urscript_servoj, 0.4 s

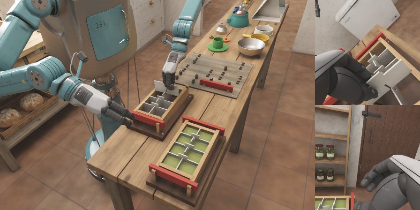R joints 23 60 -9 109 57 -47 50, 558 -341 1059, 37 51 -78, 92 -29 24, 30, tips 15 24 124, 24 70 125, 6 69 125. L joints 87 27 -105 98 82 -35 -8, 449 4 913, 4 0 -100, -19 98 -1, 0, tips 15 -40 125, 24 -54 125, 6 -54 125. Torso joints 343. Base. Camera 939 -640 1479, -51 58 -63, 78 62 -6
servoj([0.4031, 1.0388, -0.1603, 1.8968, 0.9954, -0.8144, 0.8659]) # right
rq_move(174) # right
set_thumb([0.015, 0.024, 0.124]) # right
set_index([0.024, 0.070, 0.125]) # right
set_middle([0.006, 0.069, 0.125]) # right
servoj([1.5234, 0.4784, -1.8263, 1.7137, 1.4317, -0.6167, -0.1389]) # left
rq_move(255) # left
set_thumb([0.015, -0.040, 0.125]) # left
set_index([0.024, -0.054, 0.125]) # left
set_middle([0.006, -0.054, 0.125]) # left
set_torso([0.343])
set_base([0.000, 0.000, 0.0000])

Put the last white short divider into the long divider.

rq_move(175) # right
set_thumb([0.015, 0.025, 0.124]) # right
servoj([1.5178, 0.4775, -1.8278, 1.7098, 1.4290, -0.6133, -0.1420]) # left
rq_move(254) # left
set_thumb([0.016, -0.047, 0.123]) # left
set_index([0.023, -0.050, 0.124]) # left
set_middle([0.006, -0.051, 0.124]) # left
